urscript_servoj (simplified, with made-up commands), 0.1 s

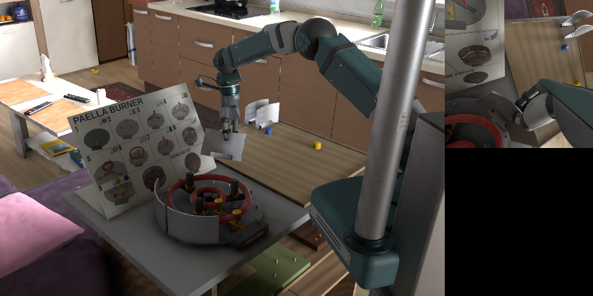R joints -24 55 62 75 56, 571 269 146, -66 26 -71, 55 -48 -68, 0, tips 16 39 124, 21 53 125, 4 52 125. Torso joints 653. Base. Camera -613 593 751, 86 -22 -46, -25 -97 1
servoj([-0.4209, 0.9570, 1.0844, 1.3164, 0.9858])
rq_move(255)
set_thumb([0.016, 0.039, 0.124])
set_index([0.021, 0.053, 0.125])
set_middle([0.004, 0.052, 0.125])
set_torso([0.653])
set_base([0.000, 0.000, 0.0000])

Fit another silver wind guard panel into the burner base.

servoj([-0.4186, 0.9992, 1.0863, 1.2744, 0.9863])
set_thumb([0.017, 0.052, 0.119])
set_index([0.020, 0.044, 0.122])
set_middle([0.004, 0.048, 0.123])
